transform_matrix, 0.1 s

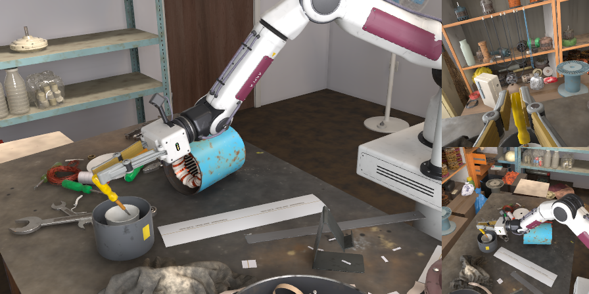R 287 786 183, -4 98 -21, 100 4 0, 16. Camera -576 1066 610, 77 -50 -40, -56 -83 -4
matrix: -0.004 0.999 -0.041 0.287 0.209 0.041 0.977 0.786 0.978 -0.005 -0.209 0.183; gripper: 0.016

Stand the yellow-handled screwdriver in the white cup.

matrix: -0.004 0.999 -0.040 0.287 0.209 0.040 0.977 0.785 0.978 -0.004 -0.209 0.138; gripper: 0.000
